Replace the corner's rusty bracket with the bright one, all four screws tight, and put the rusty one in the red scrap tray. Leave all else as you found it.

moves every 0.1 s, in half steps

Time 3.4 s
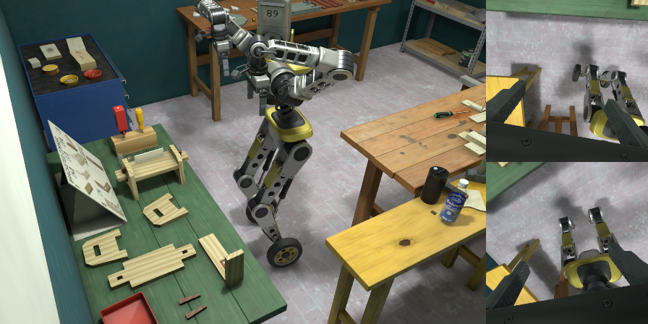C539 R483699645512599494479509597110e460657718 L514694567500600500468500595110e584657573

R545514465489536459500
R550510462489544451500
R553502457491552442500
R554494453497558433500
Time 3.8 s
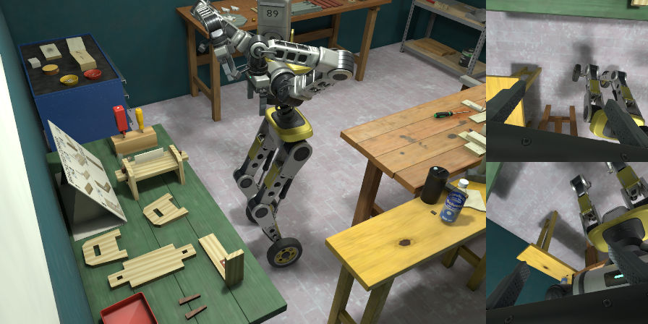C539 R494701637541589478515517597110e455663718 L514694567500600500468500595110e584657573

R551484449503564425500
R541474446509568417500
R530466442516570411500
R511460441524572403500
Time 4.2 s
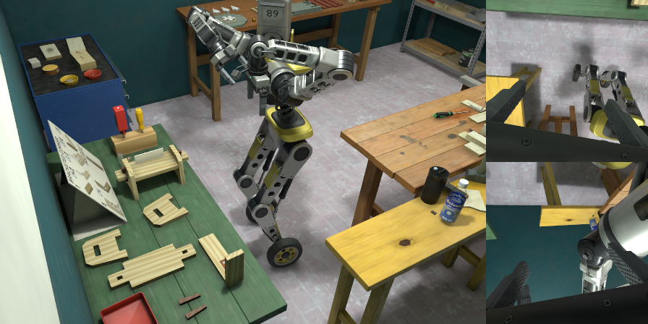C539 R503696626568558455562487578110e449672720 L514694567500600500468500595110e584657573

R492460440530572395500
R470464440537572389500
R448474444542570387500e477558516
R428490449544566385500e479562516
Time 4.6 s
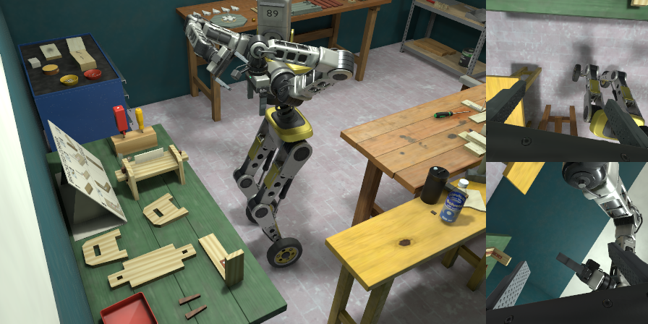C539 R497689613566517427554421530110e445683723 L514694567500600500468500595110e584657573

R416508456543562383500
R405530463543560383500
R402550472544558387500
R403570484542556392500
